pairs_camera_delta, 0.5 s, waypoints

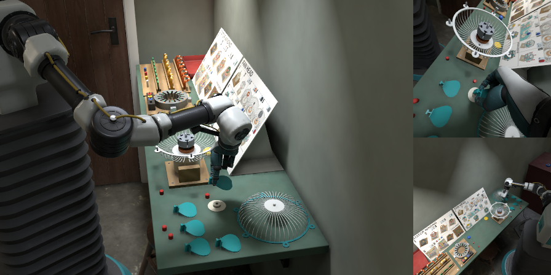R 21 121 1274, -15 95 27, -7 -29 96, 9, tips 15 30 124, 16 62 126, 7 45 63, -10 43 56, -22 41 51. Base. Camera 848, -1 -87 -50

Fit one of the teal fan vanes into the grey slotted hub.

position x=-38 y=-130 z=+76 rotation rx=+2.9 ry=+9.1 rz=-4.4 grip=-9 thumb thumb_x=+1 thumb_y=+11 thumb_z=-3 index index_x=+1 index_y=-12 index_z=-4 middle middle_x=+0 middle_y=+0 middle_z=+0 ring ring_x=+0 ring_y=+0 ring_z=+0 little little_x=+1 little_y=-1 little_z=+0 | base forward=+0 left=+0 turn_left=+0.0
